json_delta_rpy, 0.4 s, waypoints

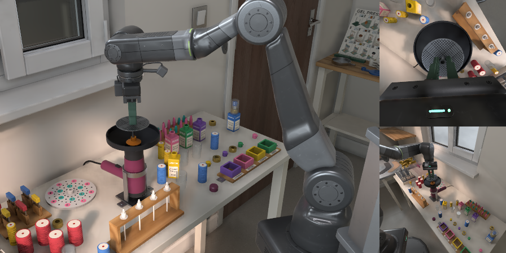R 406 432 274, 0 -1 -100, -99 12 0, 15. Base. Camera -715 583 831, 85 -24 -46, -26 -96 2

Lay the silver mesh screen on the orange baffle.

{"arm": {"position": {"x": 0.1, "y": -0.1, "z": -10.7}, "grip": 0.00}, "base": {"forward": -0.1, "left": 0.0, "turn_left": 0.0}}
